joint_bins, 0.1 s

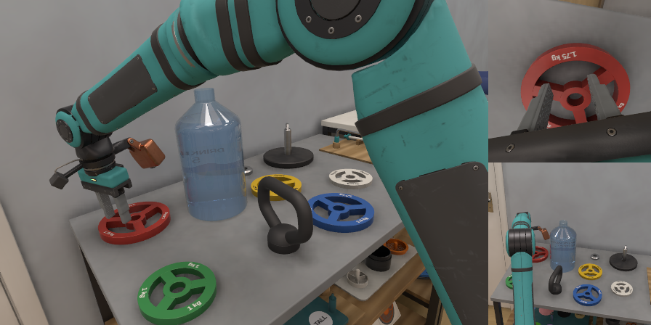R joints -42 22 89 -5 68 88, 669 520 52, 7 -6 -100, 69 72 0, 46. Base. Camera -13 358 394, 91 -20 -35, -24 -97 -7

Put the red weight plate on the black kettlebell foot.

128 129 129 128 126 128 107 128 128 128
